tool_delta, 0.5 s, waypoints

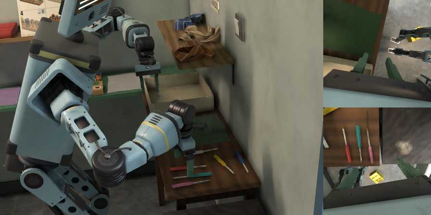R 11 870 1276, -2 100 3, 32 4 -95, 110. L -112 814 1786, 5 95 -31, -99 1 -14, 51. Base. Camera 994, -3 45 89, 100 8 0

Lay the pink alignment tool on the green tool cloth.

R518471525495502522500 L500500500 B500500500
